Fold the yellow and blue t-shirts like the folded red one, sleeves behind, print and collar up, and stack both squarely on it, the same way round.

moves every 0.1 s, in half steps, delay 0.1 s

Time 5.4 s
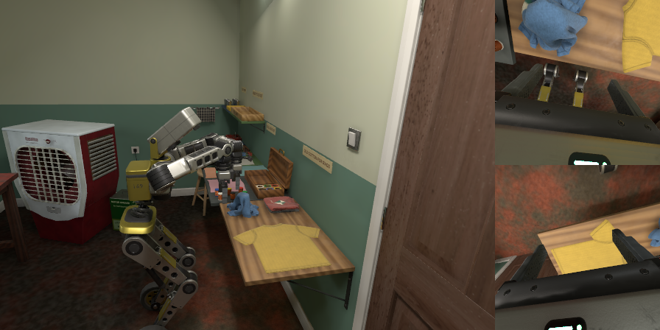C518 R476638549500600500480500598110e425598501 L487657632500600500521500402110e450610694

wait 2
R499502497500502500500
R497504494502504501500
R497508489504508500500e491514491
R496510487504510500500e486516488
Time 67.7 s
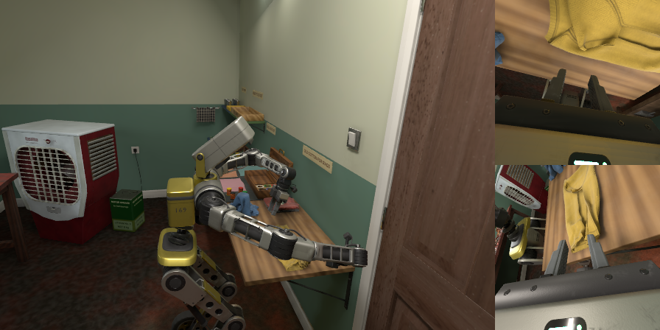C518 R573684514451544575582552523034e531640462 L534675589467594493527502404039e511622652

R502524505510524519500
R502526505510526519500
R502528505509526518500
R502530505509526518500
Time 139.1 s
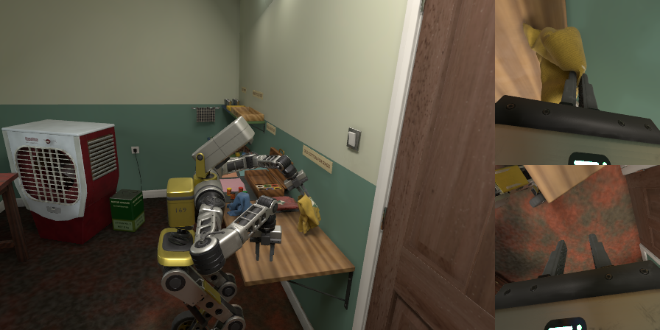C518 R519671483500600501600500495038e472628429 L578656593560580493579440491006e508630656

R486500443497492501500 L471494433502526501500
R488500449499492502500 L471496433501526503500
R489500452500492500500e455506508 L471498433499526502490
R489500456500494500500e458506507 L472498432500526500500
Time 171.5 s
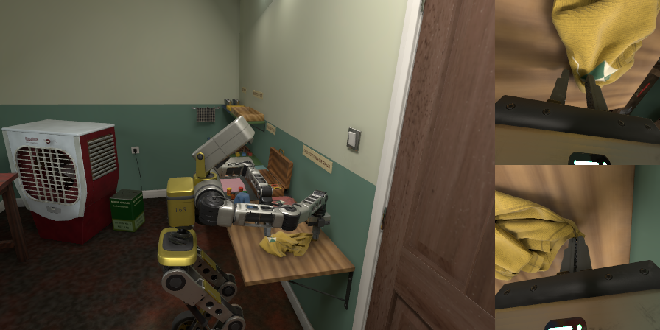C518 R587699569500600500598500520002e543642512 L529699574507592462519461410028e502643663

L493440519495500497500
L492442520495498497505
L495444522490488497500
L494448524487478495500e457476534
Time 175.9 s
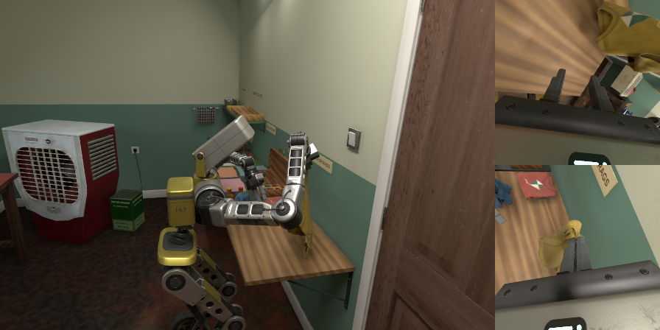C518 R568602557535566566587452502002e535616470 L523663595538577448546436438040e465631685

R497432496512500495500
R497440496511500497500
R499456497509500496500
R499470497
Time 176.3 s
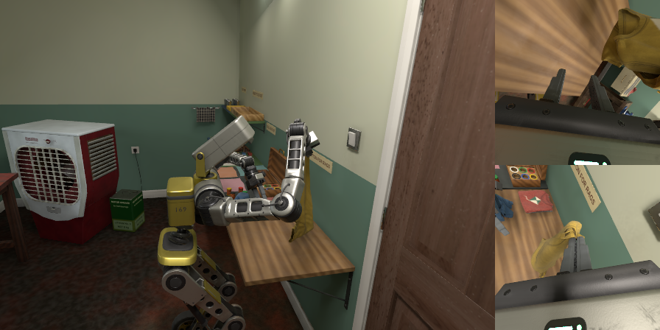C518 R567588556538559571586448498002e534611472 L523663595538577448546436438040e465631685

R500486500
hold
hold
R500500500
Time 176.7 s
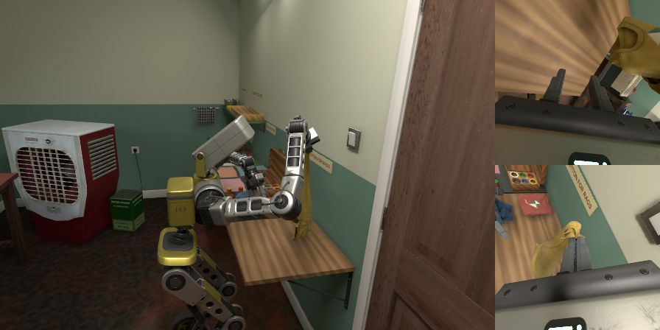C518 R567586556538558572585447497002e534610473 L523663595538577448546436438040e465631685

hold
hold
hold
hold
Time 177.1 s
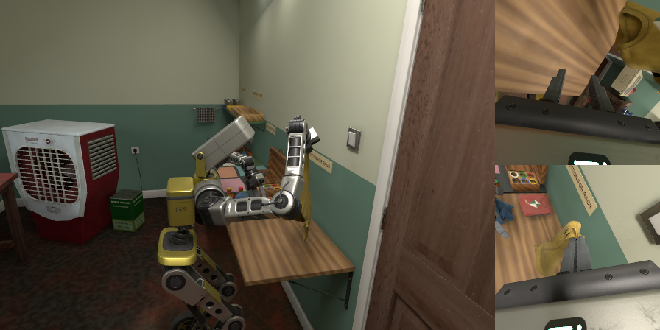C518 R567586556538558572585447497002e534610473 L523663595538577448546436438040e465631685

hold
hold
hold
hold
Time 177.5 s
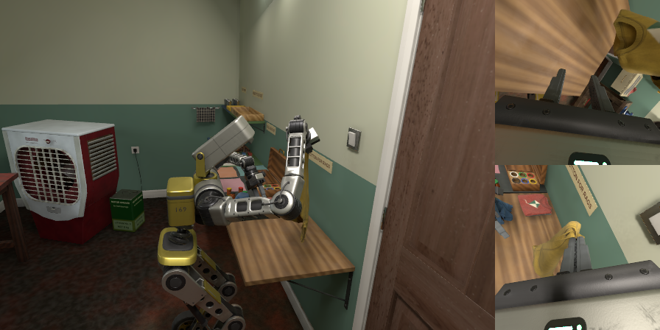C518 R567586556538558572585447497002e534610473 L523663595538577448546436438040e465631685

hold
hold
hold
hold
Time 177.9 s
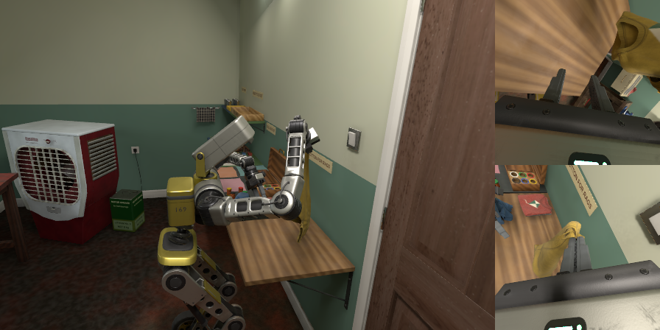C518 R567586556538558572585447497002e534610473 L523663595538577448546436438040e465631685

hold
hold
hold
hold
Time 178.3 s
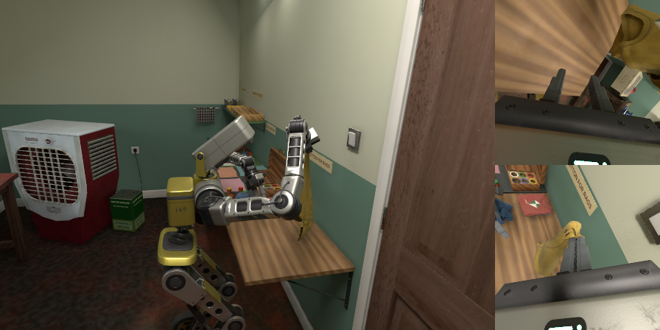C518 R567586556538558572585447497002e534610473 L523663595538577448546436438040e465631685

hold
hold
hold
hold
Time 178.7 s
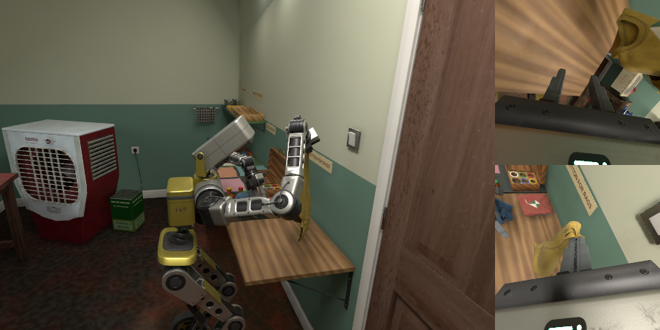C518 R567586556538558572585447497002e534610473 L523663595538577448546436438040e465631685

hold
hold
hold
hold
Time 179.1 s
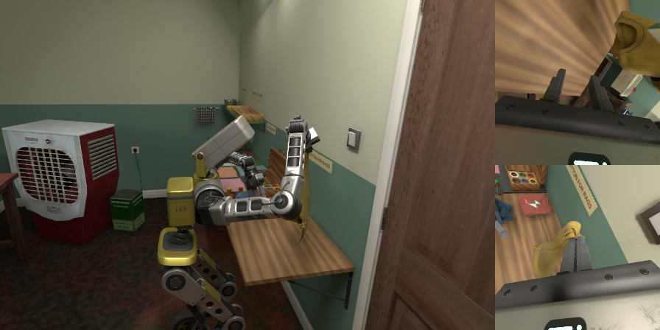C518 R567586556538558572585447497002e534610473 L523663595538577448546436438040e465631685

hold
hold
hold
hold
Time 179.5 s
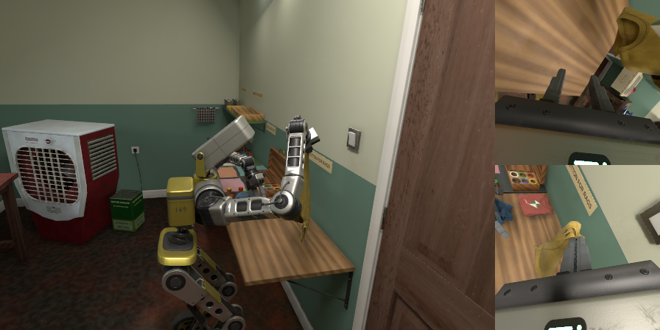C518 R567586556538558572585447497002e534610473 L523663595538577448546436438040e465631685

hold
hold
hold
hold
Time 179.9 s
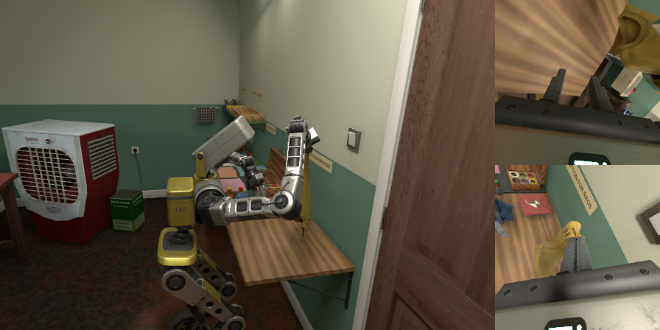C518 R567586556538558572585447497002e534610473 L523663595538577448546436438040e465631685

hold
hold
hold
hold
